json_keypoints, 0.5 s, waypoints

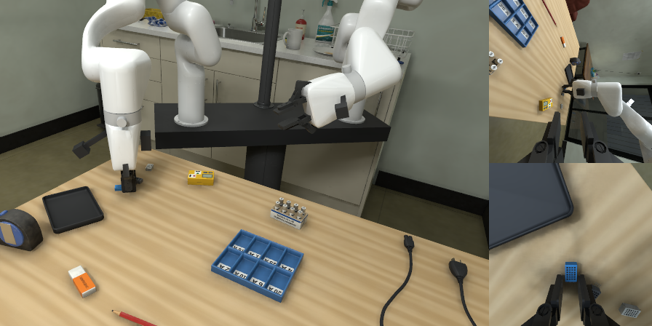R 534 -524 786, 0 -1 -100, -100 -2 0, 22. L 585 -168 962, 11 -92 -37, -9 -38 92, 28. Camera 1259 -451 1225, -85 24 -48, 23 97 8
{"right": {"points": [533.5, -523.0, 906.1, 554.6, -523.7, 786.1, 512.8, -524.4, 786.0]}, "left": {"points": [572.4, -57.2, 1005.6, 582.9, -177.1, 983.6, 587.2, -159.2, 939.6]}}

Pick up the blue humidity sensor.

{"right": {"points": [533.5, -523.0, 908.0, 543.7, -523.8, 788.0, 523.7, -524.2, 788.0]}, "left": {"points": [572.4, -57.3, 1005.5, 582.9, -177.2, 983.6, 587.2, -159.2, 939.6]}}
